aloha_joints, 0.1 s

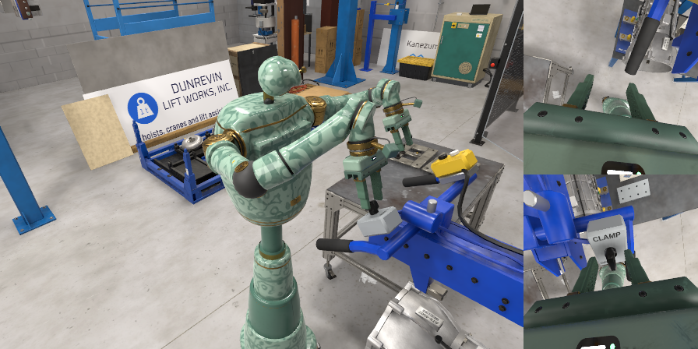R joints 101 27 -67 82 133 -142 108, 527 -168 929, 33 -4 -94, -4 -100 2, 45. L joints 81 74 -54 131 122 -118 93, 391 321 850, 48 0 -88, 0 -100 0, 55. Torso joints 754. Base. Camera 830 -812 1418, -63 58 -52, 70 71 -4
[1.412, 1.284, -0.938, 2.280, 2.132, -2.066, 1.627, 0.50, 1.763, 0.469, -1.164, 1.426, 2.328, -2.473, 1.888, 0.41, 0.754, 0.000, 0.000, 0.000]

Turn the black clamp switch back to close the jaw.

[1.413, 1.283, -0.938, 2.280, 2.133, -2.067, 1.628, 0.50, 1.882, 0.479, -1.248, 1.410, 2.423, -2.451, 1.886, 0.41, 0.754, 0.000, 0.000, 0.000]
